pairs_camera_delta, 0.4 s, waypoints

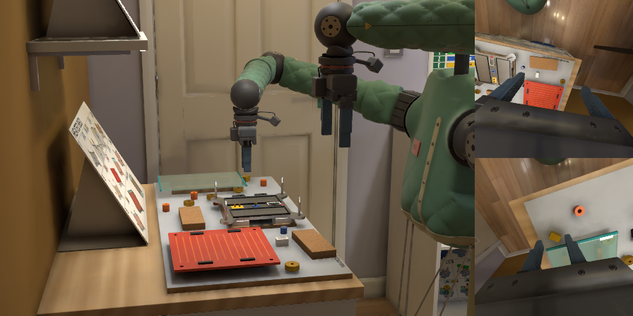R 26 22 1815, 1 97 23, 10 23 -97, 43. L 191 -45 1220, 1 97 23, 14 23 -96, 110. Base. Camera 501, -1 -97 -23

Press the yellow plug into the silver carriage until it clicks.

R: position x=+0 y=+30 z=+6 rotation rx=+0.2 ry=+5.1 rz=+1.0 | L: position x=-1 y=+0 z=+0 | base forward=+0 left=+0 turn_left=+0.0
